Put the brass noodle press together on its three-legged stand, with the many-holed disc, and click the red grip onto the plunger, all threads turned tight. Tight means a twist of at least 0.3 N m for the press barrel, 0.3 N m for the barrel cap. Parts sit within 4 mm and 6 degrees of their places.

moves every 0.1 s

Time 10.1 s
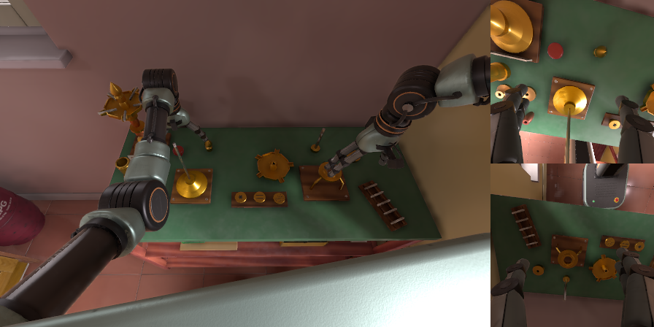C557 R572624326500600500401500484126t500425646i512574647m488574647e613509286 L446650368500600500599500517126t500575645i512426647m488426647e447600288

R500499498 L499499498
R499499498
R497499497500501502500
R493501495499504504500 L499499499
R488502493498506507500
R483502491497508510500
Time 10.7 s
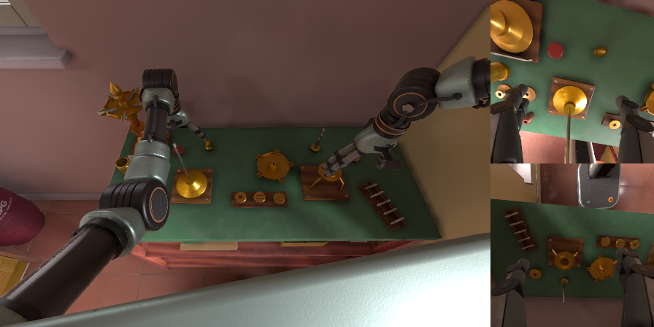C557 R569624325494600498401494489126t500425646i512574647m488574647e614511285 L446650368500600500599500517126t500575645i512426647m488426647e447600288

R478502490496511513500
R475501490495513516500
R471499491495515518500
R468497493494518520500
R466494495493520521500
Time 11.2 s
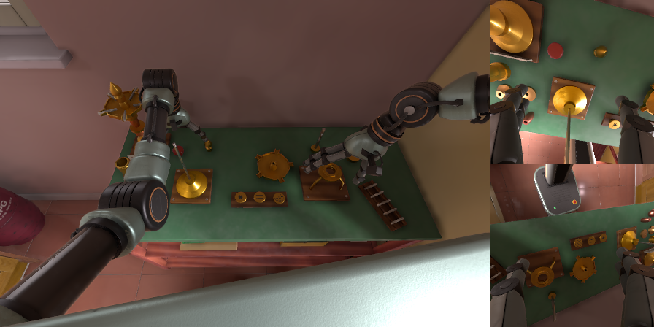C557 R554625321463593495408464517126t500425646i512574647m488574647e620519282 L446650368500600500599500517126t500575645i512426647m488426647e447600288

R466491498493522523500
R466487502492525525500
R469484506490527525500
R473482511489528525500
R478481515488530526500
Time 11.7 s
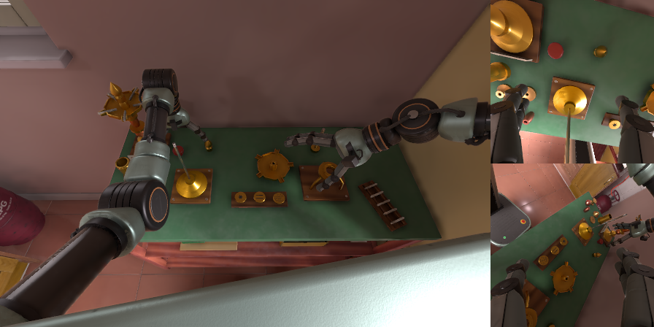C557 R536618325427568508449438560126t500425646i512574647m488574647e628533276 L446650368500600500599500517126t500575645i512426647m488426647e447600288

R484482519486532526500e514539480
R491483521484533526500e510537481
R498487522483532525500e508535481
R504491522481532524500
R509497521479531523500
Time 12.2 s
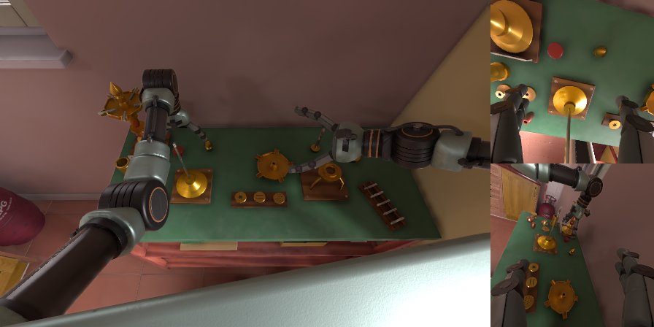C557 R533610338417538541522454586126t500425646i512574647m488574647e634553265 L446650368500600500599500517126t500575645i512426647m488426647e447600288

R512502517478530522500
R514508513477528521500
R515513508476526520500
R514518504475524519500e495532478
R511520499475522518500
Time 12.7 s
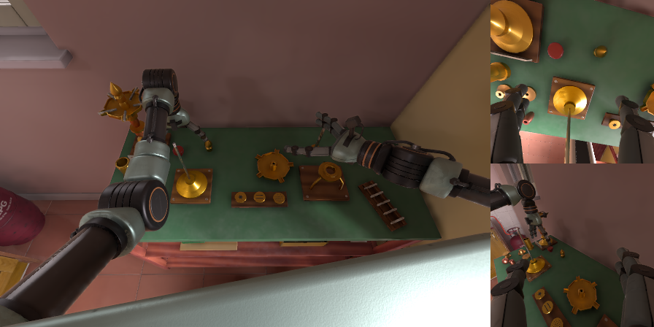C557 R540615346430531564568503573126t500425646i512574647m488574647e633571253 L446650368500600500599500517126t500575645i512426647m488426647e447600288

R508522495474520518500
R505521491476516517500
R502520489478514516500
R499519487479512515500
R496516487481509513500
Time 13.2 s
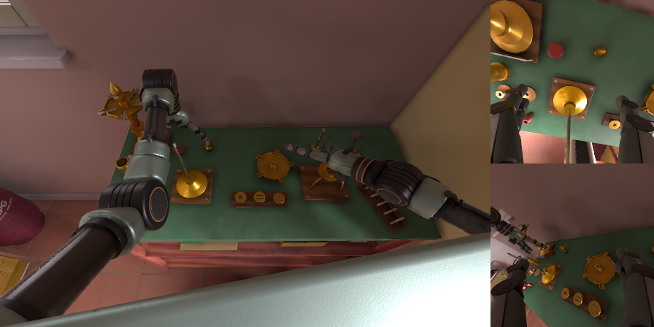C557 R543628342440541569576556533126t500425646i512574647m488574647e627586242 L446650368500600500599500517126t500575645i512426647m488426647e447600289

R495513487484507511500
R495510488487505510500
R495508489489504508500
R495506491491503506500
R496503493494502504500
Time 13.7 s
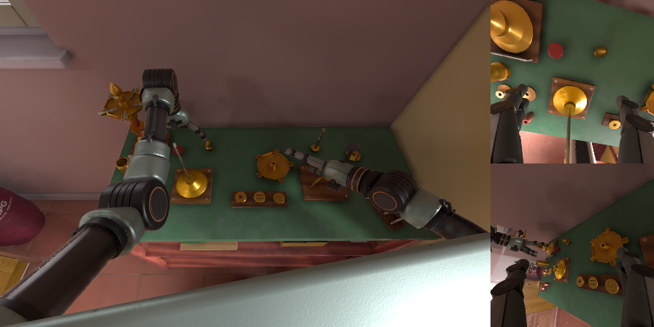C557 R540634337439546564567574510126t500425646i512574647m488574647e623592237 L446650368500600500599500517126t500575645i512426647m488426647e447600289

R497501495496501502500
hold
hold
hold
hold
R500498498
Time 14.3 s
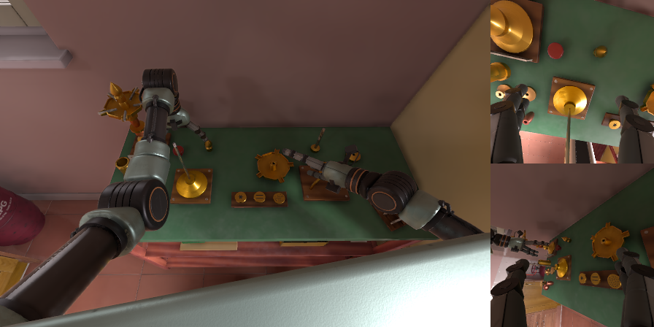C557 R540635336439547563565575507126t500425646i512574647m488574647e623593236 L446650368500600500599500517126t500575645i512426647m488426647e447599289

R500497497
hold
R499498498
hold
hold
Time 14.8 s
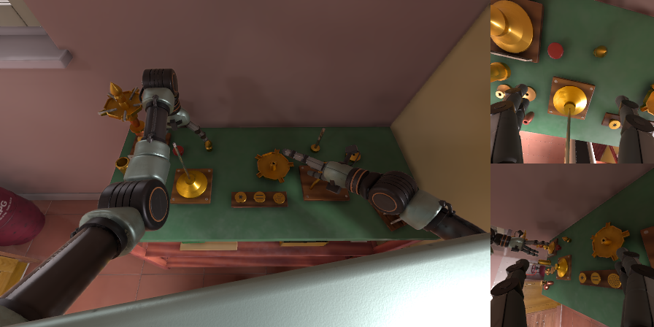C557 R540635335439547563565575507126t500425646i512574647m488574647e624592237 L446650368500600500599500517126t500575645i512426647m488426647e447600289

R503499502499502498500t500504500i500496500m500496500
R508501507497505495500t500512500i500488500m500488500
R515506514493509490500
R520512518490513486500t500510499i500489499m500490499
R520515517488515485500t500507500i500489500m500489500
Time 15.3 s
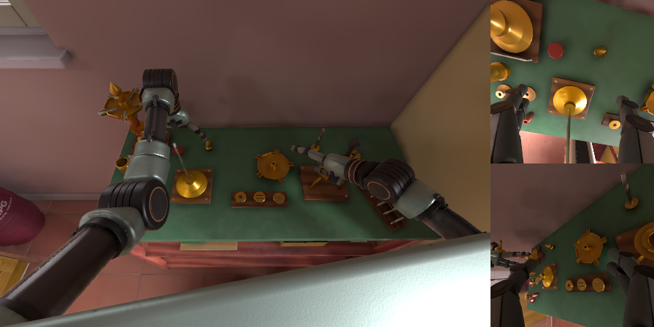C557 R547639342457563564576564488104t500439646i512559647m488560647e620598239 L446650368500600500599500517126t500575645i512426647m488426647e447600289

R516517512487515487500t500506500i500489500m500489500
R511518507485514489500t500506500i500488500m500488500
R506519502484514491500t500506500i500489500m500489500
R500519498484513493500t500507500i500488500m500488500
R495519494483512494500t500508500i500488500m500488500
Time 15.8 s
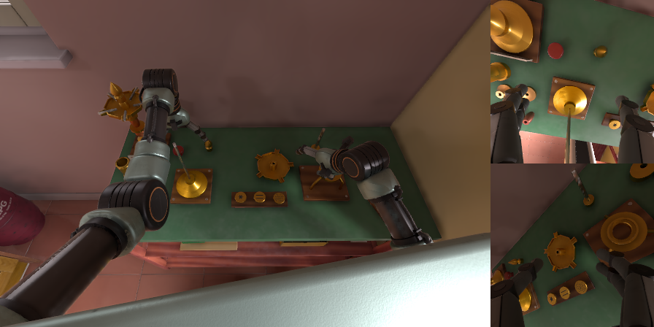C557 R552649345482583553578545456080t500447646i512544647m488544647e593621243 L446650368500600500599500517126t500575645i512426647m488426647e447600288

R489519490481512495500t500509500i500495500m500495500
R482519487479511497500t500509500i500495500m500495500
R474519483477510498500t500509500m500497500
R468519480476509498500t500509500
R462521478476508499500t500506499i500492499m500492499
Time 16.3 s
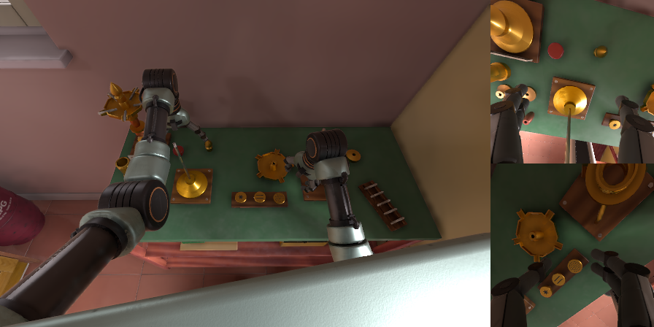C557 R539661336494599514568514428057t500462646i512536647m488536647e559630252 L446650368500600500599500517126t500575645i512426647m488426647e447600288

R461522479478507500500t500502500i500499500m500499500
R472520485485505500500t500501500
R486517491493502500500t500501500
R496510496498501500500
hold
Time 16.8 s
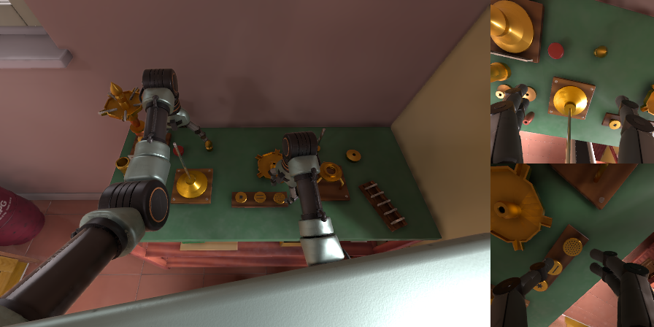C557 R529670330494600496563500423054t500464645i512534647m488535647e544628255 L446650368500600500599500517126t500575645i512426647m488426647e447600288

hold
hold
hold
hold
R501499499
hold
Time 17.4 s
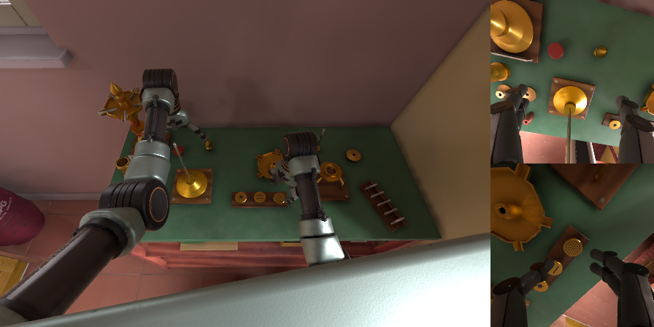C557 R529670330494600496563500423054t500464645i512534647m488535647e544628255 L446650368500600500599500517126t500575645i512426647m488426647e447600288

R501500499
hold
hold
hold
R499507499
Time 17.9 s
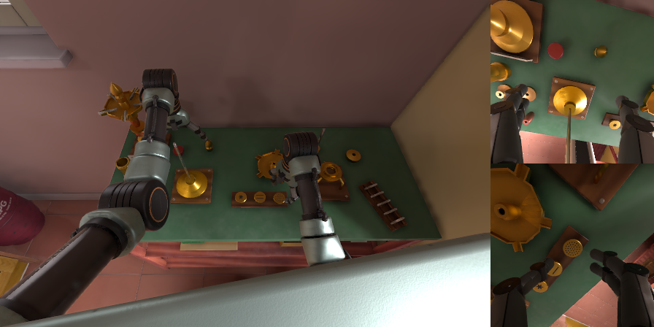C557 R529670330494600496563501423054t500464645i512534647m488535647e544628255 L446650368500600500599500517126t500575645i512426647m488426647e447600288

R499517499t500504500i500496500m500496500
R499526499t500505500i500495500m500495500
R500528499t500505500i500495500m500495500
R500522499t500505500i500495500m500495500
R500513499t500505500i500495500m500495500
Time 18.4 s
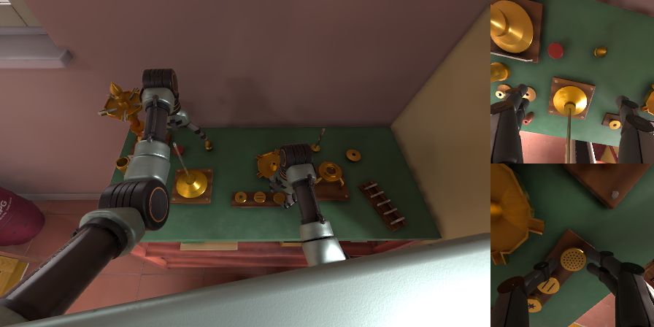C557 R529683330494600496563500423042t500470645i512529647m488529647e545629254 L446650368500600500599500517126t500575645i512426647m488426647e447600288

R500505499t500505500i500495500m500495500
Rt500505500i500495500m500495500
Rt500505500i500494500m500498500
Rt500502499i500498499
Rt500505499i500496499m500496499
Rt500508497i500494498m500493498
R500498499t500508498
R500491499t500508498
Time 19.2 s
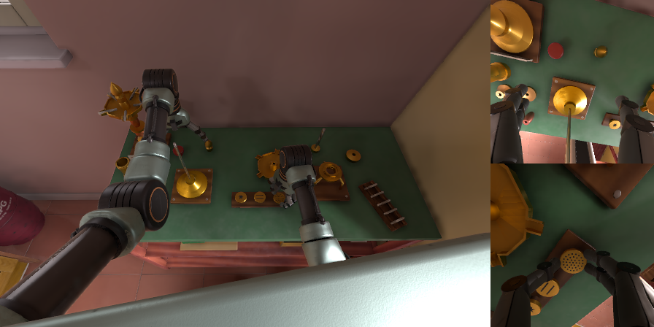C557 R529684330494600496563500423034t500474645i512525647m488525647e546629254 L446650368500600500599500517126t500575645i512426647m488426647e447600288

R501482501i500494498m500493498
R507474512500501500500
R515470524500502500500t500509497i500493498
R525471535
R532477539
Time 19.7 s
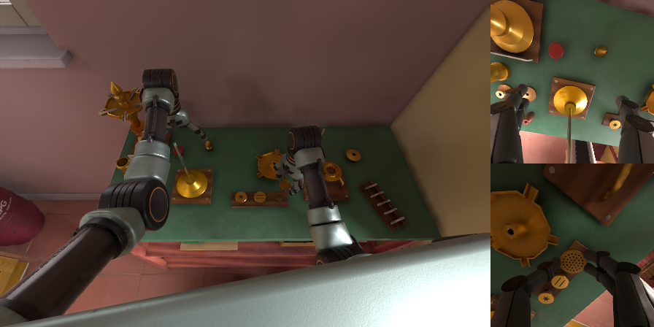C557 R535671340494600496562501422033t500474645i512524646m488525646e552628265 L446650368500600500599500517126t500575645i512426647m488426647e448600289

R538481535
R543480530501501500500
R548478519
R549478508500502500500
R549477496500503500500
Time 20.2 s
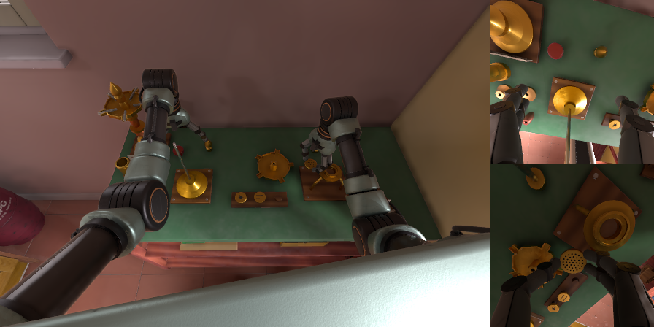C557 R559661353494600496561501420033t500474645i512524646m488525646e574621278 L446650368500600500599500517126t500575645i512426647m488426647e447600288

R544477488500504500500
R532483485500504500500
R519488487500504500500
R508494492
hold
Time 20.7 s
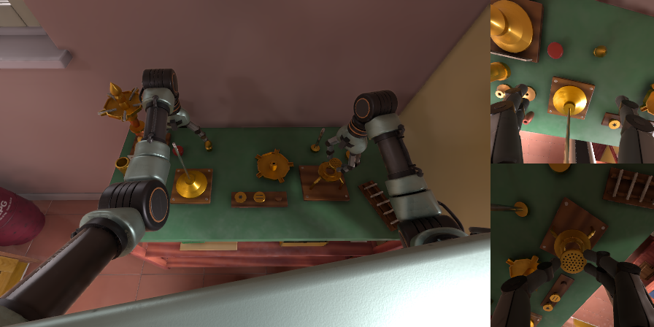C557 R573654348493600497555501417033t500474645i512524646m488525646e592615274 L446650368500600500599500517126t500575645i512426647m488426647e447600288

hold
hold
hold
hold
hold
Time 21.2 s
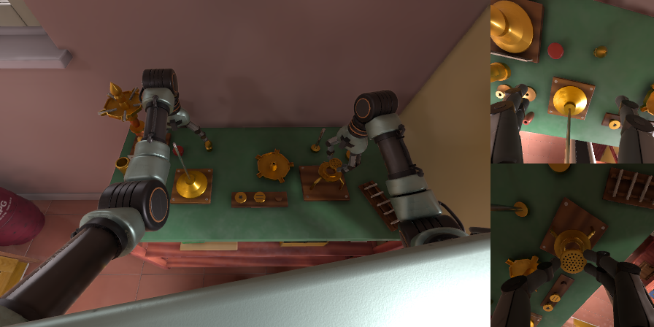C557 R573654348494600496555501417033t500474645i512524646m488525646e592615274 L446650368500600500599500517126t500575645i512426647m488426647e447600288

R499499497
hold
hold
hold
R499505500
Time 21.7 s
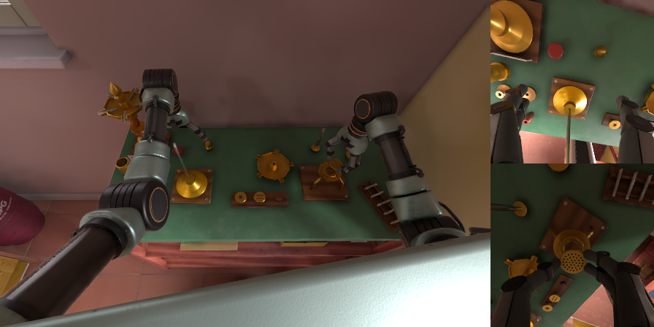C557 R573654348494600497555501417033t500474645i512524646m488525646e592616274 L446650368500600500599500517126t500575645i512426647m488426647e447600288

R499512501
R499517500
R499516499
R499512499
R499508499
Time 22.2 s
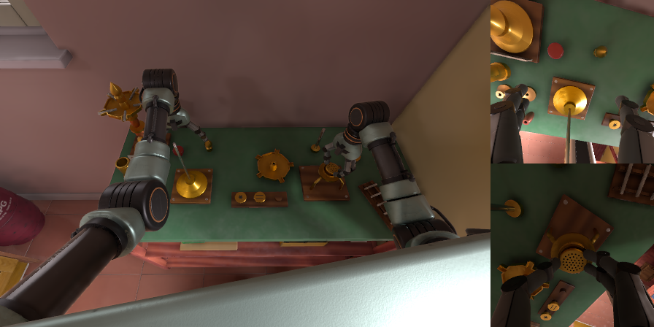C557 R573662348494600496555501417033t500474645i512524646m488525646e589617272 L446650368500600500599500517126t500575645i512426647m488426647e447600288

R500504499
hold
hold
hold
R500499499t500507499i500495500m500495499 L496496501501498500500t500496500i500504500m500504500
R500498499t500502500i500498500m500498500 L491493502502494501500t500488500i500512500m500512500
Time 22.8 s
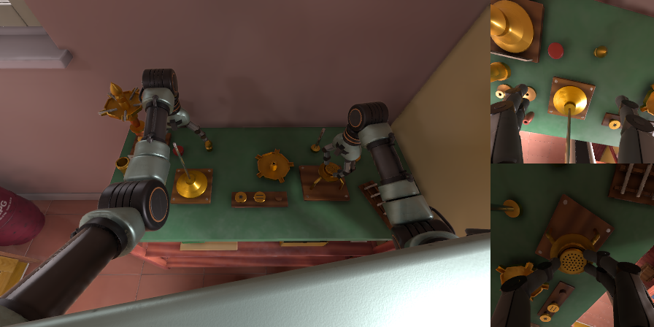C557 R573663348494600496555500417033t500474645i512524646m488525646e589618273 L446650368500600500599500517126t500575645i512426647m488426647e447600289

R500497499t500499500i500501500m500501500 L479486504503490503500t500488500i500512500m500512500
R499496498t500498500i500502500m500502500 L468480503503486504500t500490500i500511500m500511500
R499489498t500497500i500503500m500504500 L458479498503483504500t500493500i500511500m500511500
R498481496500501499500t500493500i500508500m500508500 L452482491502482503500t500494500i500511500m500511500
R495475484500501498500t500493500i500508500 L451489483499483503500t500495500i500511500m500511500
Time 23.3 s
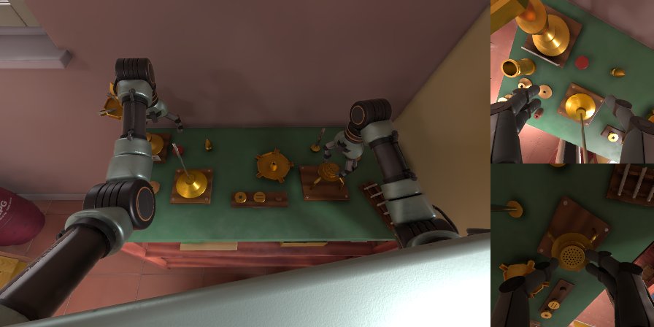C557 R573659348494600496555500416041t500470646i512528646m488529647e590617273 L427641368493600504590504543095t500558646i512446647m488446647e438600288

R491477470500500497500 L452495477496484502500t500494500i500511500m500511500
R488494458500499497500 L453501472494485501500t500493500i500511500m500511500
R486512453500498497500 L456507470494486499500t500492500i500510500m500510500
R485522450500498498500 L456515474495487498500t500491500i500505500m500505500
R485523451501498499500 L456519483498487497500t500491500i500504500m500504500
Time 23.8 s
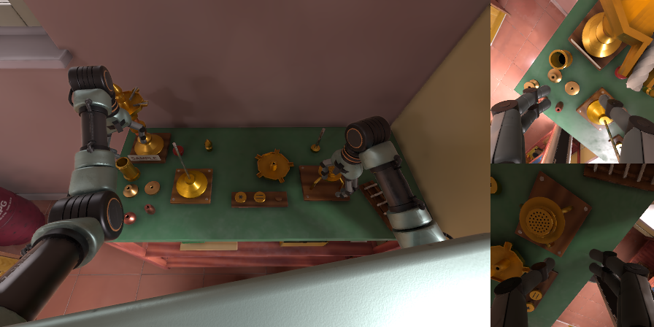C557 R567659327500600497556498417051t500465646i512533646m488533647e593620256 L403644356493600493575510565071t500548646i512460647m488460647e423604283

R486523451 L459524498502488495500t500491500
R488522450501499500500 L465526511506489495500t500500499i500504499m500504499
R489519449501500500500 L478522514507491497500t500488498i500512498m500512498
R490515452502501500500 L492516508505494500500t500496500i500503500m500503500
R494511462501502500500 L498508503t500498500i500497500m500497500
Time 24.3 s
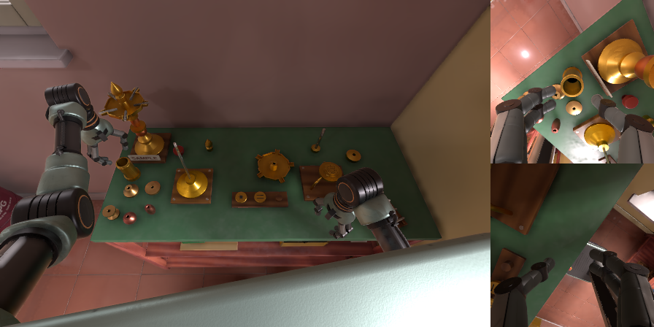C557 R561670301500600500557500418052t500465646i512533646m488534647e590620227 L389656359500600499563500578050t500536645i512469646m488469646e413600283

R497505476501502500500 L501502500i500494501m500494501
R499502489 L501499500500500500500
hold
R500500500 L500499500
hold
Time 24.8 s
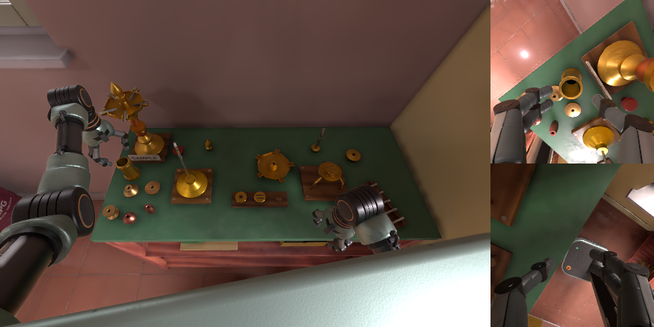C557 R560671295500600501555500417052t500465646i512533646m488534647e588619220 L388657359500600500562500578058t500539645i512463647m488463647e413599283

L500500498
L500505498
L500512498
L501522499
L501531499t500496500i500504500m500504500
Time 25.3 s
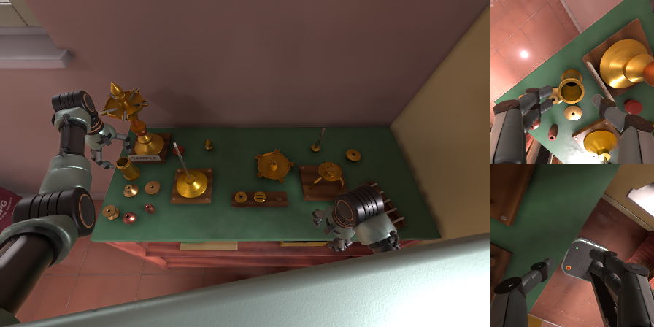C557 R560671295500600501555500417052t500465646i512533646m488534647e588619220 L388663359500600500562500578058t500539645i512463647m488463647e413599284

L501528498t500495500i500505500m500505500
L501521498501500500500t500495500i500505500m500505500
L501513499t500495500i500505500m500505500
L501508499t500495500i500505500m500505500
Lt500495500i500505500m500505500
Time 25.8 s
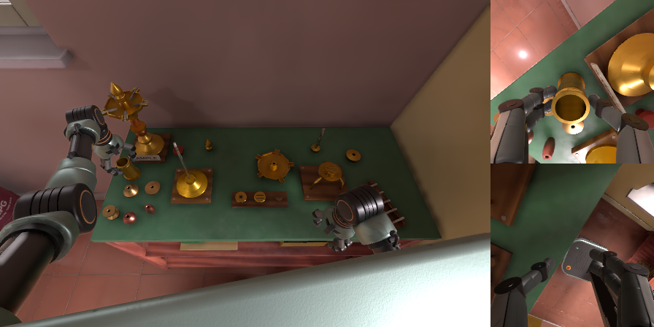C557 R560671295500600501555500417052t500465646i512533646m488534647e588619220 L389674359500600500562500578045t500532645i512470647m488469647e414598285

Lt500495500i500505500m500505500
Lt500498500i500500499m500501500
Lt500488497i500510498m500510498
Lt500476491i500519494m500519494
Lt500468486i500527491m500527491
Lm500526491
Lt500468486i500527491m500527491
L500498498
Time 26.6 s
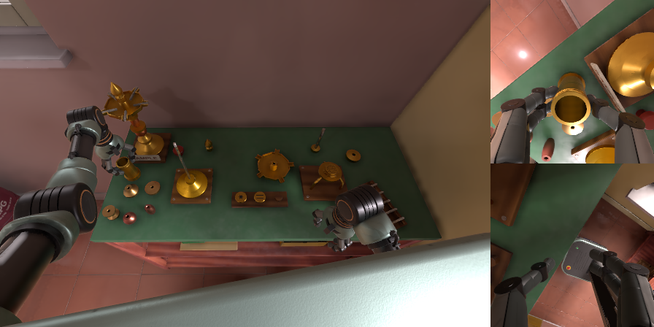C557 R560671295500600500555500417052t500465646i512533646m488534647e588619220 L389674359500600500562500578038t500527645i512472646m488472647e414598285

L500497497
hold
hold
L500497499
hold
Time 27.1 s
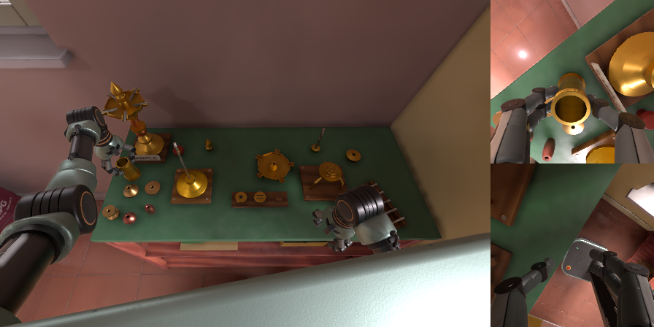C557 R560671295500600501555500417052t500465646i512533646m488534647e588619220 L389674359500600500562500578038t500527645i512472646m488472647e414599284

L500494499
L500489499
L502482498500499501500
L504474496500497501500
L507468492501495501500
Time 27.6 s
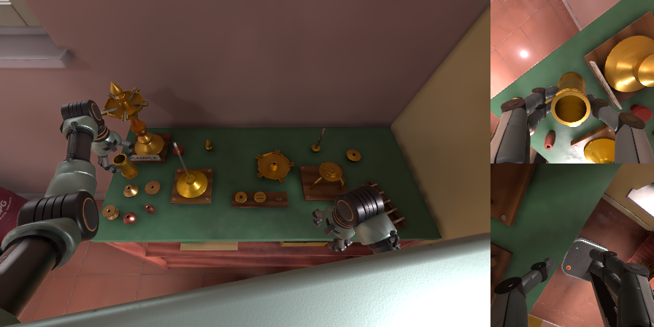C557 R560671295500600500555500417052t500465646i512533646m488534647e588619220 L390666358499600500560500580038t500527645i512472646m488472647e414601282

L509468489501494501500
L513472486501493502500
L517473486502493503500
L523473486503492503500
L530471489504491503500
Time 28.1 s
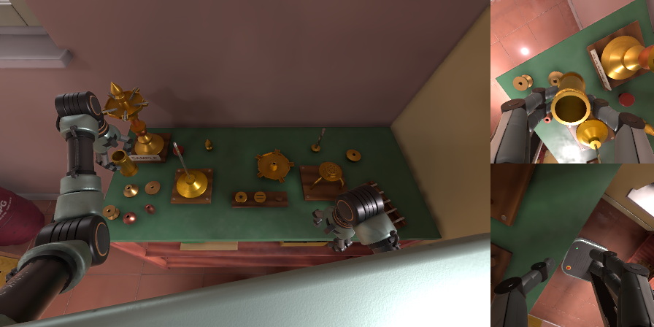C557 R560671295500600500555500417052t500465646i512533646m488534647e588619220 L398652351494600504548499588038t500527645i512472646m488472647e418611274

L536470498503489502500
L538470512501488499500
L536471523499489496500
L531473529497489495500
L523477525497490495500
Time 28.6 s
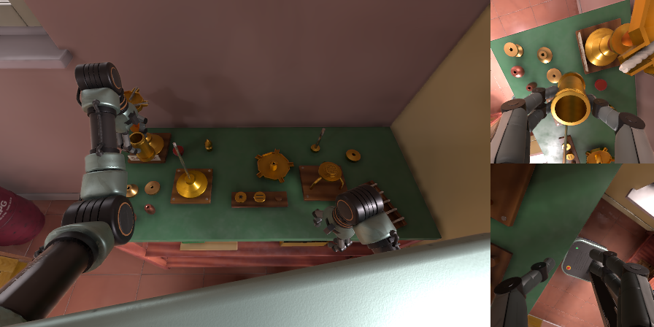C557 R560672295500600500555500417052t500465646i512533646m488534647e587619220 L416638361498600502529499596038t500527645i512472646m488472647e429606282

L513483516498493497500
L505491505499495499500
hold
L501497498500500499500
hold
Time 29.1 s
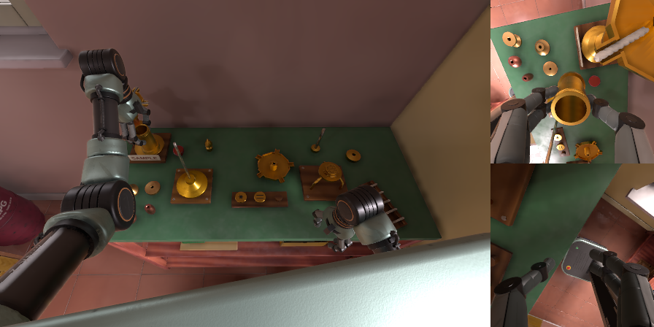C557 R560671295500600501555500417052t500465646i512533646m488534647e588619220 L419635364500600500523500597038t500527645i512472646m488472647e431600288

L500498499500500500500
B500500498
B499500492
B498500483
B498501473
